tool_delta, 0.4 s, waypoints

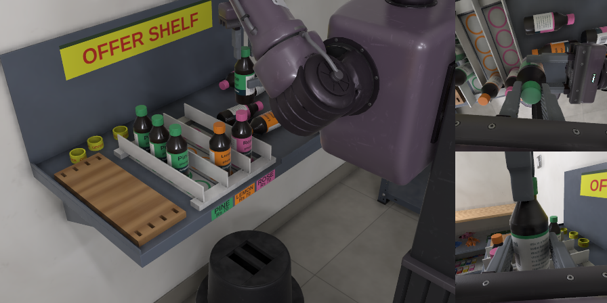R 34 560 1156, -86 0 -50, -50 0 86, 48. L 31 488 1154, 0 100 -1, 90 0 43, 27. Base. Camera 743, -1 56 83, 100 2 0

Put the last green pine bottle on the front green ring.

R501500500500500500494 L500500501501501500490 B500500500
